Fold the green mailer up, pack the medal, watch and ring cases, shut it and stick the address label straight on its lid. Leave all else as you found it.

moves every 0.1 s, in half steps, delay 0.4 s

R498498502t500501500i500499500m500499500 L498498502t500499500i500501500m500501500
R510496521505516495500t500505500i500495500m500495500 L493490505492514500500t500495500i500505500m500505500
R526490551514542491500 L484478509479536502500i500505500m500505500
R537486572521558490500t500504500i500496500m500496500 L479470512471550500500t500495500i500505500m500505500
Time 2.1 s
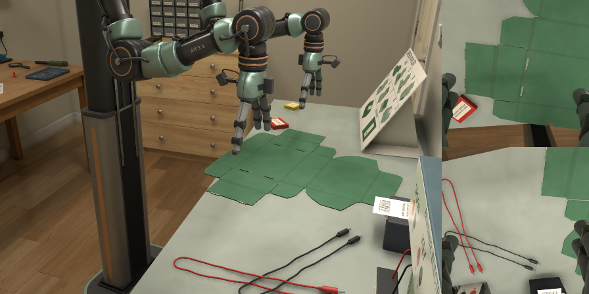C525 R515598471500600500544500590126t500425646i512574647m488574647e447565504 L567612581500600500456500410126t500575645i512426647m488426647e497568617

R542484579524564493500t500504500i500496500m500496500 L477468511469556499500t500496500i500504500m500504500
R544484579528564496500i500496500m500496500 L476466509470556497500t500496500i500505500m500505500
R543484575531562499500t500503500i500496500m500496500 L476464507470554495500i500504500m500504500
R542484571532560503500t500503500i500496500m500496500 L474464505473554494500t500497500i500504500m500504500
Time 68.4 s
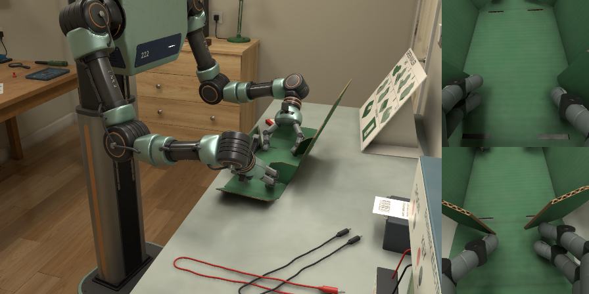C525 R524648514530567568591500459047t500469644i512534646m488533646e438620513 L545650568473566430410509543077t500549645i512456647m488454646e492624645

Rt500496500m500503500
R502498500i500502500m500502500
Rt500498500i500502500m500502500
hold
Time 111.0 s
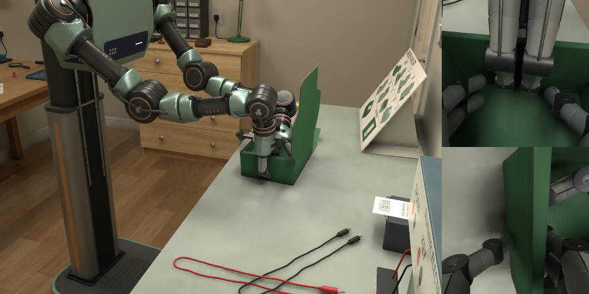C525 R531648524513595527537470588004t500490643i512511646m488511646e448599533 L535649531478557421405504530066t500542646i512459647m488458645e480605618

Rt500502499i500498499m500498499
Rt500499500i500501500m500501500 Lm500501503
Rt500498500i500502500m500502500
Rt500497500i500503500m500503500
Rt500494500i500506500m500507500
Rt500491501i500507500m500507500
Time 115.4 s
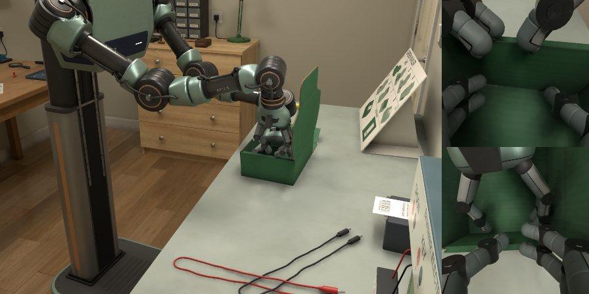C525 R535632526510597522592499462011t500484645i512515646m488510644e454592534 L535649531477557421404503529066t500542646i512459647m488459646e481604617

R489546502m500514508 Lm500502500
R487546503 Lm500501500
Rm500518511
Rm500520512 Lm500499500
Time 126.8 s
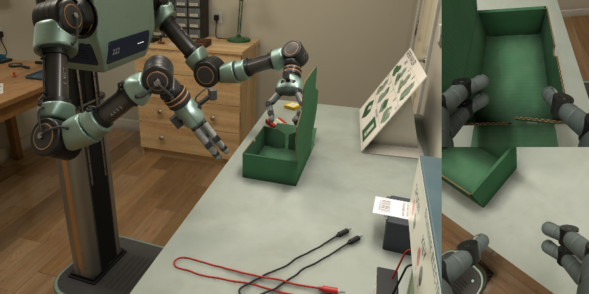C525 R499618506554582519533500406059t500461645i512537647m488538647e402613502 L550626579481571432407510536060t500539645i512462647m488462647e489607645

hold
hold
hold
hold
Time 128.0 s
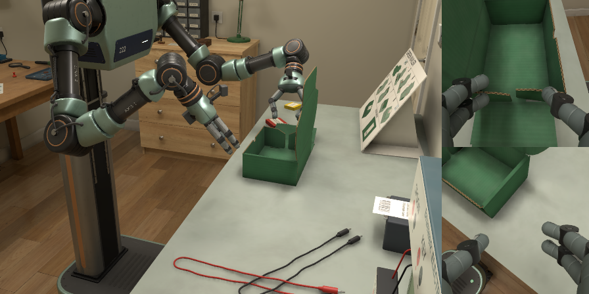C525 R503618509554581522538500407060t500461645i512538647m488538647e404613504 L552627584481571432407509535056t500537646i512464647m488464647e490606649

R530508503504466493500t500498500m500502500 L524520560495510495500t500497500i500503500m500502500
R533510501504464493500i500501500 L517516551492520480500t500489497i500509498m500509498
R533510501501466494500i500502500 L512512538487530464500t500503501i500499501m500500501
R533508501502466492500t500499500m500501500 L508512530487534458500
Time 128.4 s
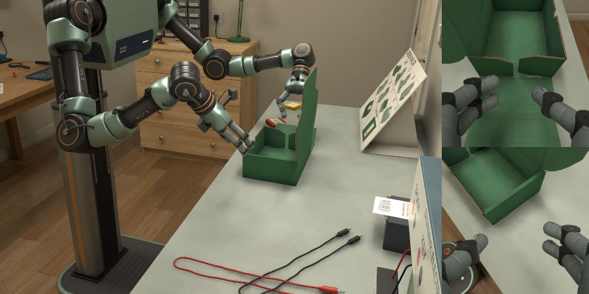C525 R510620509550578537561498421063t500459645i512540647m488540647e412612505 L559632597477568430406504535034t500525645i512475646m488474646e495602657

R532508503502466492500t500498500i500502500m500502500 L504510528487534458500t500505502
R532510503502464492500 L504510528485536456500
R532508503502466492500m500502500 L506510528485536456500
R534508505500466492500i500501500 L507510526485534456500
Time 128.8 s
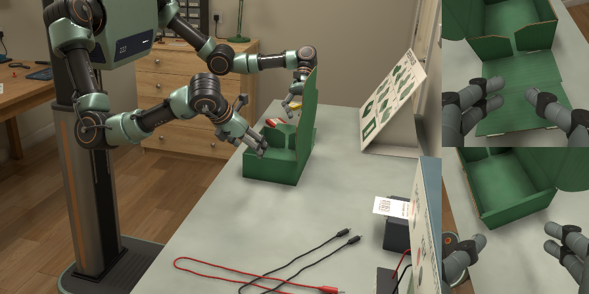C525 R517622509543575549577497437065t500458645i512541647m488540647e421610507 L562635606477567429416523549024t500520644i512480646m488479646e497600661

R535508516499466494500 L507510526487534456500
R537506547497476497500 L505508526487534458500
R536502578490486500500 L506508528487534458500
R534500596487494503500 L506510530485536456500
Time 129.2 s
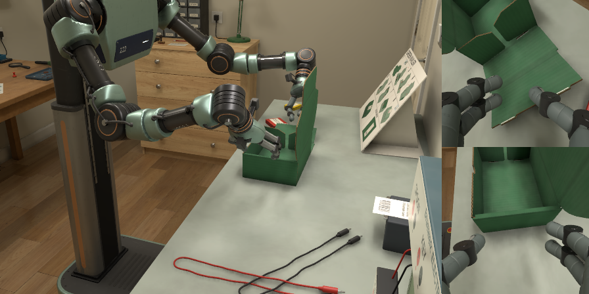C525 R525625510531572562592492462068t500457645i512542646m488542647e438603509 L564638612480565427448556564029t500524645i512477647m488478646e497600666

R532500597487500503500 L505510526485536456500
R529518592487500505500 L503512515488532462500
R525540583485500505500 L498512502490526469500i500501500
R522562568485500505500 L491514484496516483500t500496499i500503499m500503499
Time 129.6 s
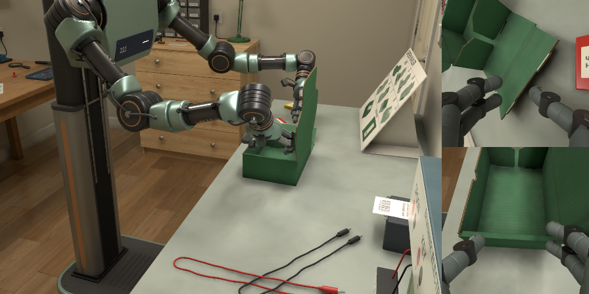C525 R532626522523574563596491475069t500457645i512542646m488543647e446600516 L566640617481564425481572566029t500524645i512477647m488478646e497600669

R516578557485500505500 L486516470499508494500t500497500i500502500m500502500
R511576541487502503500 L485514464500504500500t500495499i500504499m500504499
R507568532489502504500 L485514464500504500500t500499501i500502501m500502501
R502552517 L485512464t500496499i500503499m500503499
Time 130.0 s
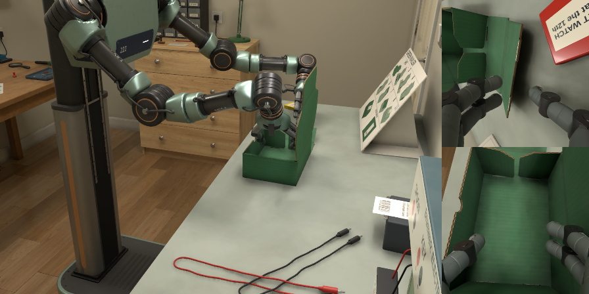C525 R540635542520582554597492476069t500457645i512542646m488543647e453602535 L567644618480561424515579560028t500523645i512478647m488478646e499598669

R499538504498500500500 L487512466500504500500t500498501i500502501m500502501
R495524497 L490508479t500496499i500503499m500503499
Lt500490497i500508498m500508498
Lt500498500i500502500m500501500
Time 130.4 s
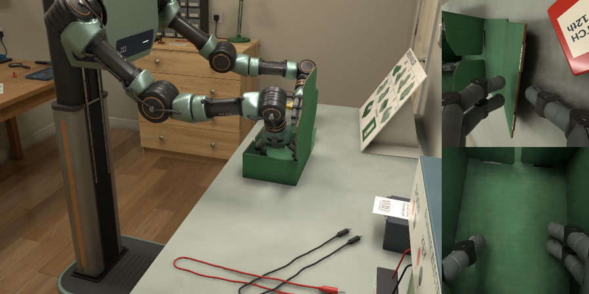C525 R542650550517586547597493476069t500456645i512542646m488542646e455602542 L564647611478561424517579559021t500520645i512481646m488481646e498599664

Rt500500501 Lt500494498i500505499m500504499
R495524497 Lt500502501i500499501m500498501
Rm500501501 Lt500495498i500505499m500504499
Lt500489496i500509497m500509497
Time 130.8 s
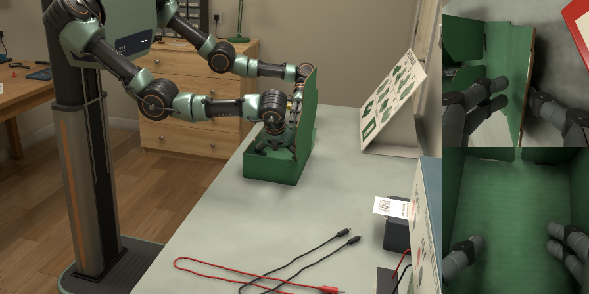C525 R543650550518586547597493476069t500456645i512542646m488542646e455601541 L563649609477561424518579559009t500512644i512487645m488486645e498598662

hold
Rt500501501m500502501 Lt500486493i500512495m500512495
Lt500486492i500513494m500512495
Lt500484491i500514493m500513494
Lt500482490i500516493m500515494
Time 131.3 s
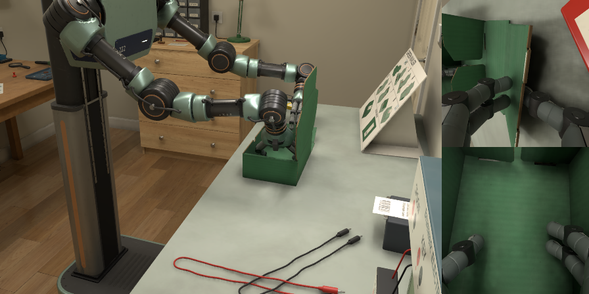C525 R543650550517586547597493477069t500456645i512542646m488542646e456601541 L563649608477561424518579559000t500508642i512491645m488490644e498598662

Rt500501501m500502501
hold
Rt500501502m500503502
hold
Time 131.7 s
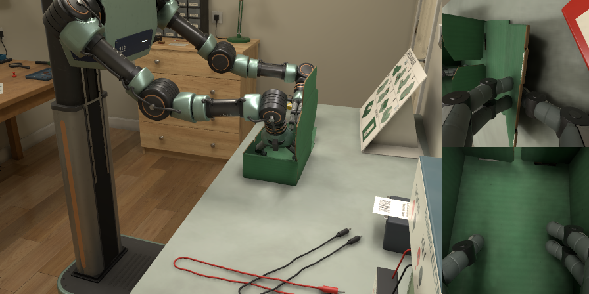C525 R543650550517586548597493477069t500456645i512542646m488542646e456601541 L563648608477561424518579559000t500506642i512491644m488491644e499598662

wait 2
Rt500501500
Rm500504500
L500484492507502497500
L494456480520508494500
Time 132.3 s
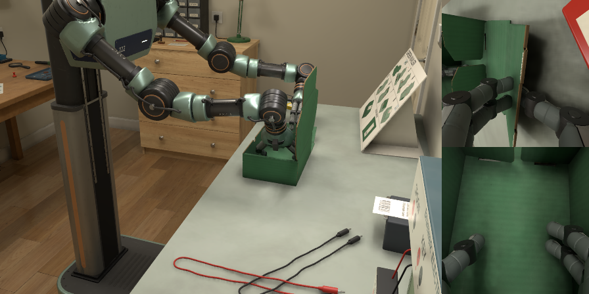C525 R543650550517586548597493477069t500456646i512542646m488542647e456601541 L563648608477561424518579558000t500506642i512492645m488491645e499598662

L491436467524510493500
L489432459520506494500
Rt500501500m500504500 L487436456513502497500i500517492m500516493
L486440454506500499500
L485442449
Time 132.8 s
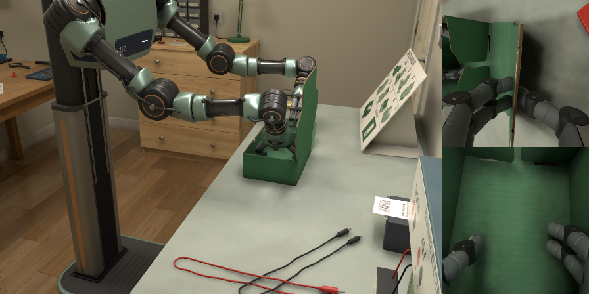C525 R543650550517586547597493477069t500456646i512542646m488542647e456601541 L562643606477568431522573564000t500506642i512492645m488491645e497600661

L482452443
Rm500505501 L481460436
L480470434
L483480447t500492496i500509495m500509496
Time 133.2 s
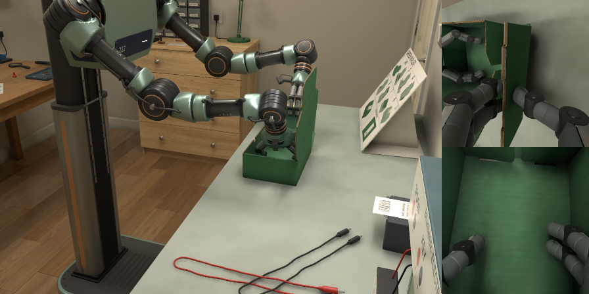C525 R543650550517586547597493477069t500456645i512542646m488542646e456601541 L558628596478575437525567570000t500505642i512492646m488491645e496601653

L491488474t500500501i500500499m500501500
Lt500501500i500499499m500499499
Lt500502499i500498499m500498499
L502500500t500501499i500498500m500498499
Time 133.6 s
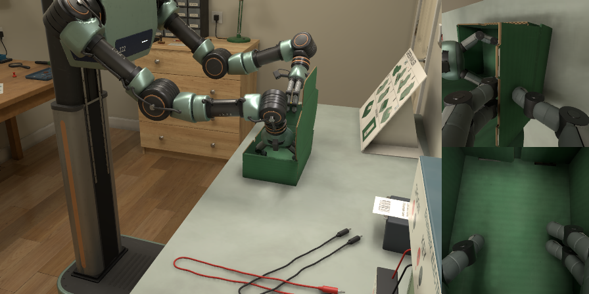C525 R543650550517586548597493477069t500456645i512542646m488542646e455601541 L554622583478575437525566570000t500505642i512491646m488490646e494600644

Rm500505501 Li500499500
Rt500501501 Lt500499499
Lt500498499
Lt500509501i500490500m500491500
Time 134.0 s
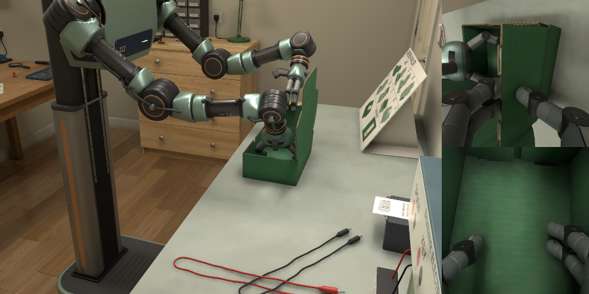C525 R542650550518586547597493476069t500456645i512542646m488543646e455601541 L553621582478574437525567570006t500510643i512488646m488487646e494600644

Rm500505501 Lt500514502i500487500m500489500
Rt500501501 Lt500516502i500490500
Lt500513502i500496500m500496500
Lt500510502
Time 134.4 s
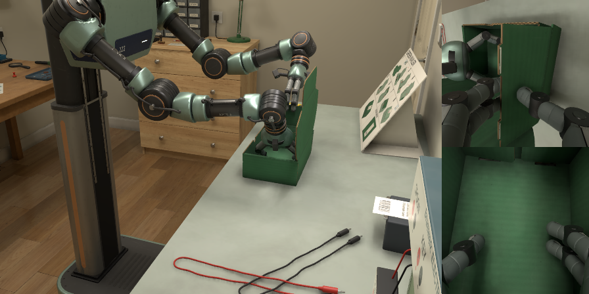C525 R542650550517586547597493476069t500456645i512542646m488543646e455601541 L553621582478574437525567570007t500511642i512487646m488486646e494600644

Li500501500
Lt500503501
Rt500500501 Lt500500501
Lt500498500
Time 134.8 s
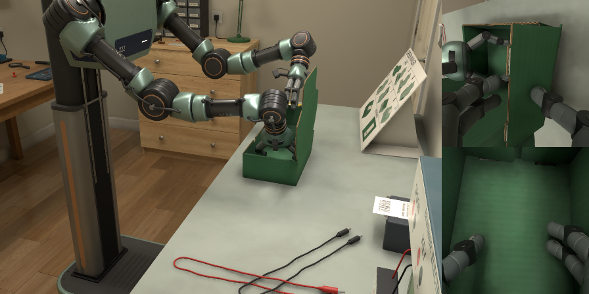C525 R542650550517586548597493476069t500457646i512542646m488543647e456601541 L553621582478574437525567570036t500529645i512476646m488476646e494600644

Lt500496500
Lt500495499
Rm500506501 Lt500495499
Lt500495499
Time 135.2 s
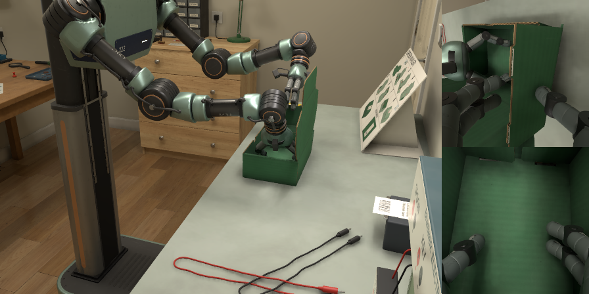C525 R542650550517586548597493477069t500456646i512542646m488543647e456601541 L553621582478574437525567570037t500531646i512477646m488476646e494600644

hold
Lt500497500
Lt500497500
L507488516496498501500t500499500i500498500m500499500
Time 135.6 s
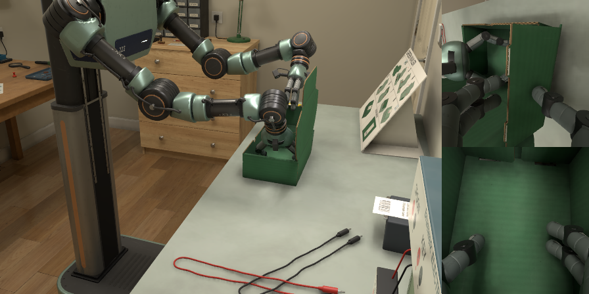C525 R542650550517586548597493477069t500456646i512542646m488543647e456601541 L553621582478574437525567570033t500527645i512477646m488476646e494600644

L519464551489492504500t500501500
L529462580485488505500t500502500i500498500m500498500
L533484593481486504500t500502500
L533516593480486506500t500502500
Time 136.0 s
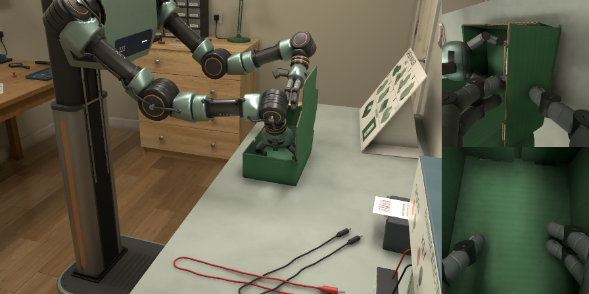C525 R542650550517586548597493477069t500456646i512542646m488543647e456601541 L553621583478574436525567570031t500524646i512477646m488476646e494600644

L532540589483488504500t500501500
Rt500499500 L525564571483488502500
L518584549483488502500
L507594514483488502500
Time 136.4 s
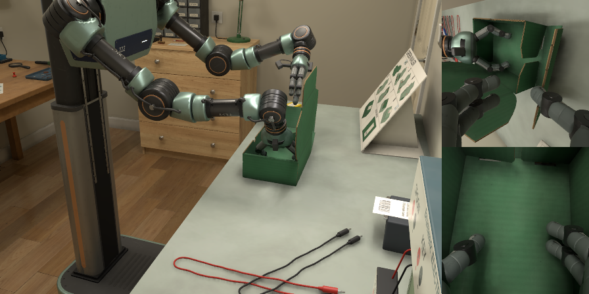C525 R542650550517586547597493476069t500456646i512542646m488543647e456601541 L560616600482565426516576563034t500526646i512475646m488475646e497600658

L497600485485490503500
L491582476489492502500
Rm500507500 L495538485
hold
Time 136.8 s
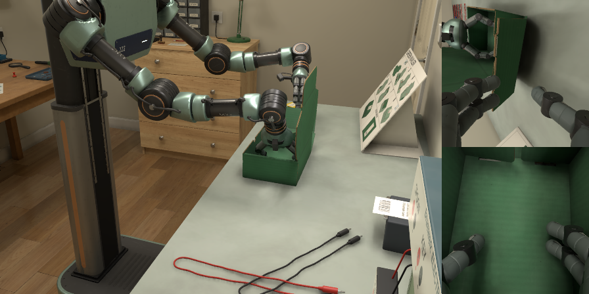C525 R542650550518586547597493476069t500456645i512542646m488542647e455601541 L565633613488552416508585552035t500527646i512475646m488475646e493603672

hold
L500500498
hold
hold
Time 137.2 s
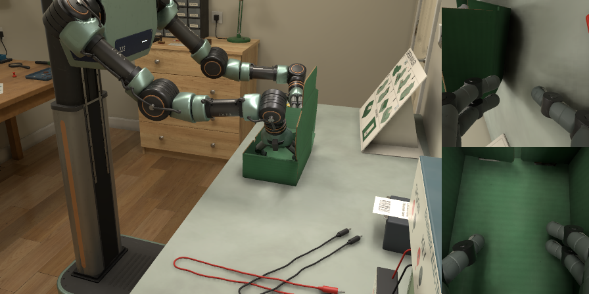C525 R542650550518586547597493476069t500456645i512542646m488543647e455601541 L564643610490548413506588548035t500527646i512475646m488475646e491606670

L503502497
Rm500507501
L503500497
Rt500499501
hold
L498500491i500499500
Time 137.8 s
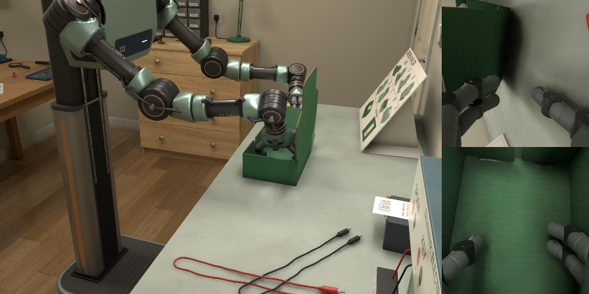C525 R542650550517586547597493476069t500456645i512542646m488543646e456601541 L564643610490548413506588548035t500527646i512475646m488475646e492605670

L488502462500504500500
L478504432498508502500t500502500i500497500m500497500
L474498421498508502500
L477492427498508500500t500504500i500496500m500496500
L481482438500506500500i500496500
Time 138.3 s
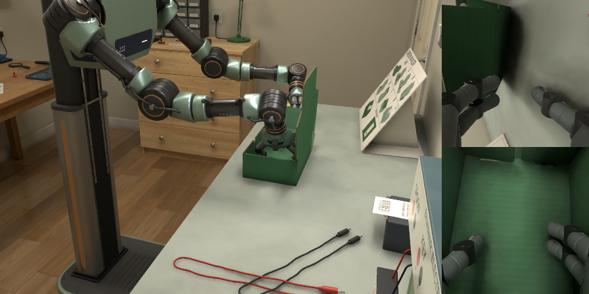C525 R542650550517586547597493476069t500456645i512542646m488543647e456601541 L564643609490548413506588548035t500527646i512475647m488475646e491606670

L485476449502504500500i500495500
L486472452506506499500
L488472454509510498500
L487474456515516495500i500496501
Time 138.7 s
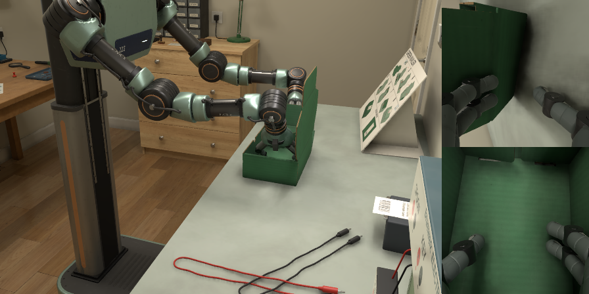C525 R543650550518586547597493476069t500456645i512542646m488543647e456601541 L559643595485547413508588546040t500529646i512472646m488472646e490607661

L488484461522518495500i500496501
L489490459528516494500
L490496461530512492500t500499500i500498501
L496502472531506490500t500496499i500503500m500502500
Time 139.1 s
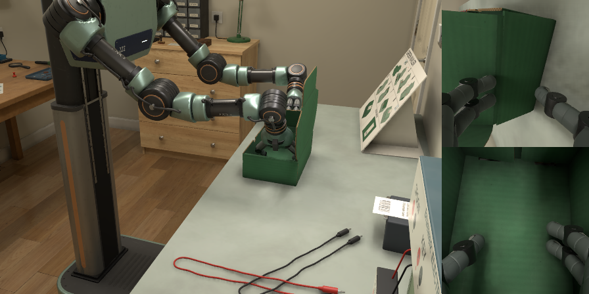C525 R542650550517586547597493476069t500456645i512542646m488543647e456601541 L555637584480552417513586550044t500531646i512471646m488470646e490606652

L502506482531502490500t500492498i500508499m500505500
L504506491520500494500t500494499i500506499m500504500
hold
Rt500498501 Lt500495499m500504499
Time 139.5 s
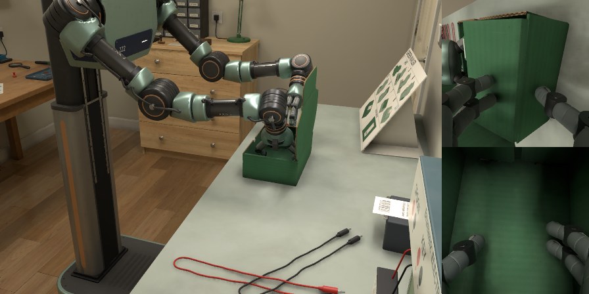C525 R542650550517586547597493476069t500456645i512542646m488543647e456601541 L552634577476568431523573564045t500531646i512467647m488470646e492602642

Lm500504500
L503504497504500499500
L501510494515500495500t500495499
L501514494524500491500i500502500m500504499
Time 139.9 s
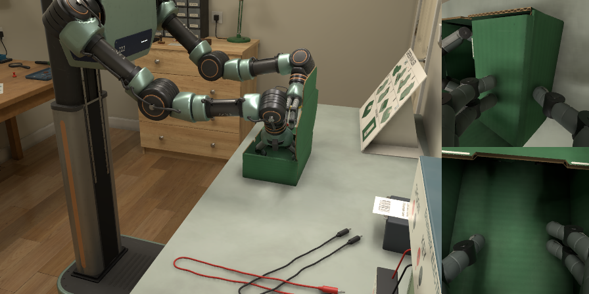C525 R542650550518586547597493476069t500457645i512542646m488543647e456601541 L552635576478576439526565572040t500529645i512471646m488472646e492601639

L501516494527500490500i500503500m500504499
L501520496526500491500t500497500i500503500m500505499
L500522498524500493500i500503499
Rm500506500 L502524500524500493500t500497500i500503500
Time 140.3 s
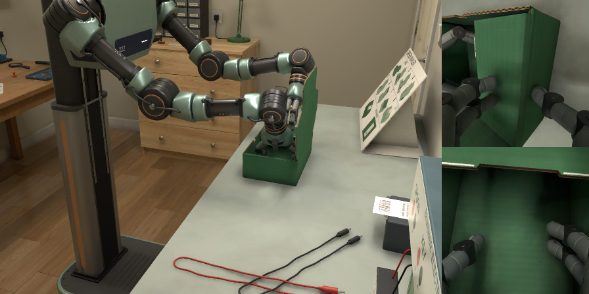C525 R542650550517586547597493476069t500456646i512542646m488543647e456601541 L553636576481583447528556578036t500526644i512473646m488473646e491600636

L502530500522500493500i500503500m500503500
L502534502522500495500t500498500i500503500m500503500
L501534504517500496500t500498500i500503500m500504500
Rm500504500 L502528502513500497500t500497500i500504500m500504500
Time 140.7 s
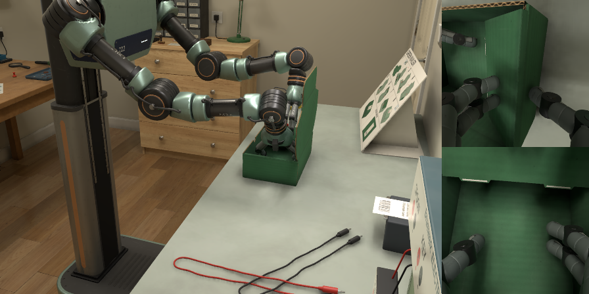C525 R542650550517586548597493476069t500456646i512542646m488543647e456601541 L553640576487592462532540586031t500523644i512475645m488476645e489599630

L502518502509500498500t500496499
Rt500498500 L503510503t500495499i500505499m500506499
Lt500494499i500506499m500507499
Rm500503501 Li500507498m500508498
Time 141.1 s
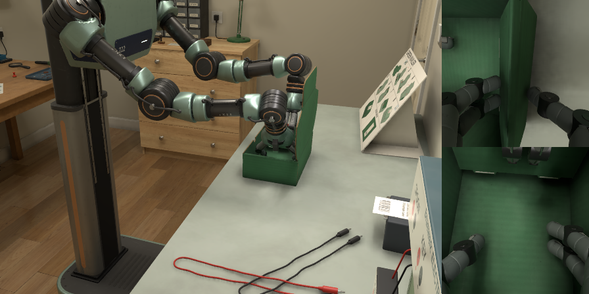C525 R543650550517586548597494476070t500456646i512542646m488544646e456601541 L553646576490596474533528590027t500521644i512477646m488477646e488598627

Lt500494498i500508498m500509498
Rm500502501 Lt500493498i500509498m500510498
Rt500498501 L501506504t500492498i500510498
Lt500491497m500510497
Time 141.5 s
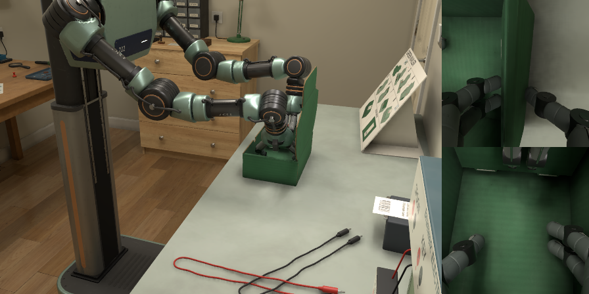C525 R543650550517586548597494476070t500456645i512542646m488544646e456601541 L553646576491597475533526591023t500518644i512478646m488478646e488598627

Rm500502501 L503504505t500491497i500510497m500511497
Lt500490496i500512496m500512496
Rm500502501 L502504502t500490496m500513496
Lt500489496i500513496m500513496
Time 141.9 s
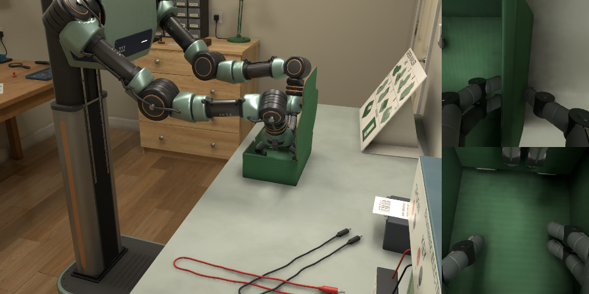C525 R543650550518586548597493476070t500456645i512542646m488544647e456601541 L553647577491597476533526591019t500516644i512480646m488480646e488598627

Rt500499501
Lt500488496i500513496m500514496
Rm500502500 Lt500487495i500514495m500515495
hold
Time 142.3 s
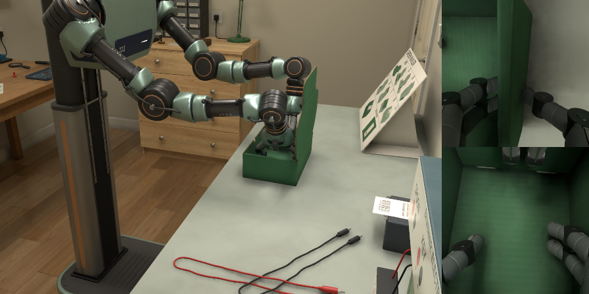C525 R543650550518586548597493476070t500455645i512542646m488543647e456601541 L553647577491597476533526591016t500515643i512481646m488481646e488598627

Rm500501500 Lt500486494i500515495m500516494
Lt500485494m500516494
Rm500501501 Lt500484493i500516494m500517493
Rt500500501
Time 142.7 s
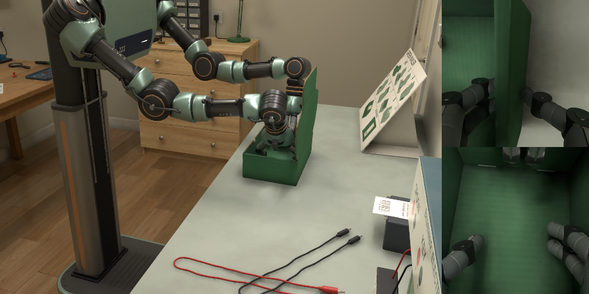C525 R543650550517586548597493476070t500456646i512542646m488544647e456601541 L553647577491597476533526591013t500513643i512483646m488483646e488598627

L500500498498500500500t500483492i500517493m500518493
Rm500501501 L502500500489500504500
Rm500500501 L502500502482500506500t500482491m500518492
L502500502478500507500t500481491i500518492m500519492
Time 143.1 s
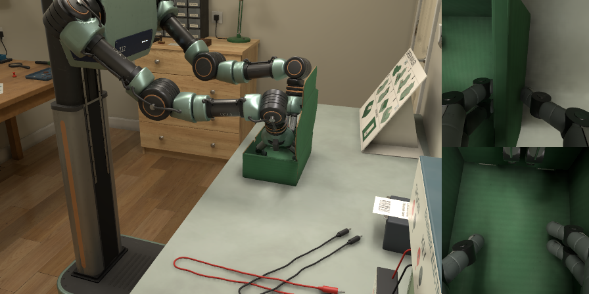C525 R543650550517586548597494476070t500455646i512542646m488544646e456601541 L553647577491597476533526591011t500512643i512484646m488484646e488598627

L502500502476500507500
L502498502476500507500
Rt500501500 L502498500478500507500t500484492i500519491m500520490
L502496500487500505500
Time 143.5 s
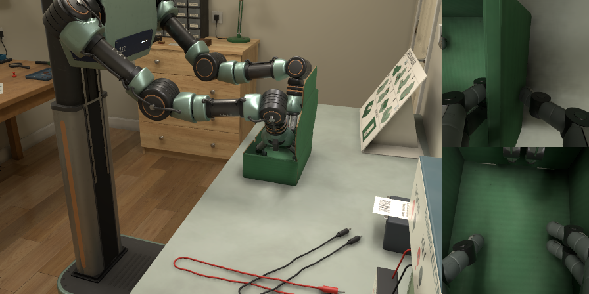C525 R543650549517586548597493476070t500455646i512542646m488543647e456601541 L553647577489594468532534588010t500511642i512484646m488485646e488599629

L500496498
Lt500486494i500520491m500521490
Rm500501500
Rt500502501m500499500 Lt500487495i500519491m500520490
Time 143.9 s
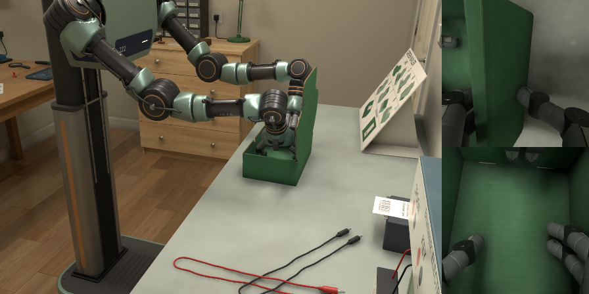C525 R543650549518586547597493476070t500455646i512542646m488543647e455601541 L554648578483587454530549582009t500510641i512484647m488484647e490601636

Rm500499500 Lt500490496i500517492m500518491
Rm500499500 Lt500493498i500512495m500513494
Lt500497499i500504498m500504498
Lt500500499i500499500m500499500
Lt500501499i500498500m500498500
Lt500501500i500497500m500497500
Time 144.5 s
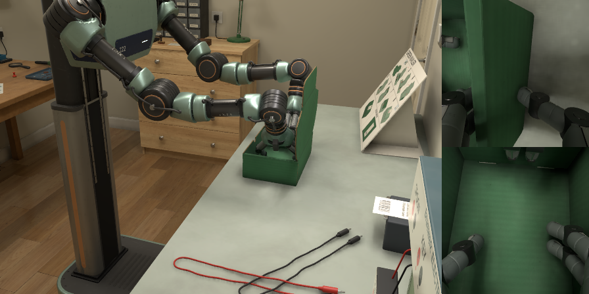C525 R543650550517586547597493476070t500455645i512542646m488543646e456601541 L554647578484587454530549582010t500511642i512484647m488484647e490601636

Rm500498501 Lt500501500
Rt500502500
hold
L500502500502500500500t500499499m500502499
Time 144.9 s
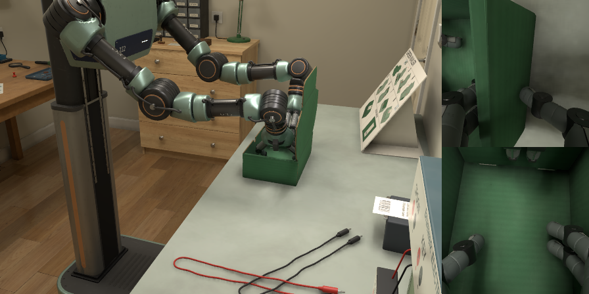C525 R543650550517586548597494477070t500456646i512542646m488544646e456601541 L553647578483587453530550581016t500514642i512481647m488481647e490601636

Rm500497501 L500502498513500497500i500502499
Rt500502501 L499502494526500491500i500503499m500503499
L498502491533500489500t500499500i500503499m500503499
L498502491531500488500i500503499m500503499
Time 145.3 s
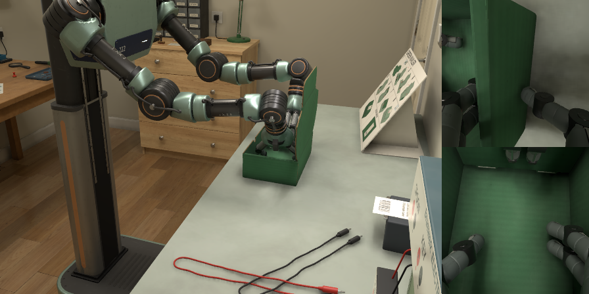C525 R543650550517586548597493476070t500456645i512542646m488544646e456601541 L553647578483587453530550581020t500515642i512478647m488478648e490601636

L499502496520500494500t500498500
hold
Lt500497499
Rm500496500 Lt500503502i500502499m500503499
